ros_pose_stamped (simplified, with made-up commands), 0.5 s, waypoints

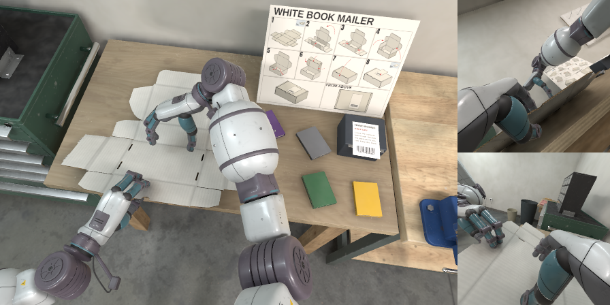R 700 -14 949, -34 8 -94, 5 100 7, 87, tips 21 4 153, 30 111 154, 6 112 155. L 544 36 940, 71 -19 -68, -66 18 -73, 27, tips 21 -34 154, 29 -81 155, 6 -82 154. Base. Camera 302 -221 1698, 46 5 -89, 15 -99 2
right_pose: {position: {x: 0.7004, y: -0.0140, z: 0.9486}, orientation: {x: -0.020, y: -0.984, z: -0.039, w: 0.175}}
right_gripper: {position: 0.0868}
right_thumb: {thumb_x: 0.0206, thumb_y: 0.0042, thumb_z: 0.1532}
right_index: {index_x: 0.0296, index_y: 0.1111, index_z: 0.1543}
right_middle: {middle_x: 0.0056, middle_y: 0.1116, middle_z: 0.1546}
left_pose: {position: {x: 0.5443, y: 0.0357, z: 0.9398}, orientation: {x: -0.557, y: 0.729, z: -0.315, w: 0.244}}
left_gripper: {position: 0.0269}
left_thumb: {thumb_x: 0.0208, thumb_y: -0.0344, thumb_z: 0.1536}
left_index: {index_x: 0.0295, index_y: -0.0814, index_z: 0.1549}
left_middle: {middle_x: 0.0060, middle_y: -0.0818, middle_z: 0.1540}
base: {forward: 0.0000, left: 0.0000, turn_left: 0.000}

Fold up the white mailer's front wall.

right_pose: {position: {x: 0.6630, y: 0.0308, z: 0.9057}, orientation: {x: -0.020, y: -0.982, z: -0.043, w: 0.184}}
right_gripper: {position: 0.0904}
right_thumb: {thumb_x: 0.0212, thumb_y: 0.0022, thumb_z: 0.1532}
right_index: {index_x: 0.0296, index_y: 0.1123, index_z: 0.1543}
right_middle: {middle_x: 0.0056, middle_y: 0.1136, middle_z: 0.1546}
left_pose: {position: {x: 0.5343, y: 0.0360, z: 0.8804}, orientation: {x: -0.581, y: 0.696, z: -0.324, w: 0.270}}
left_gripper: {position: 0.0268}
left_thumb: {thumb_x: 0.0210, thumb_y: -0.0348, thumb_z: 0.1532}
left_middle: {middle_x: 0.0060, middle_y: -0.0823, middle_z: 0.1541}
base: {forward: 0.0001, left: -0.0001, turn_left: 0.000}
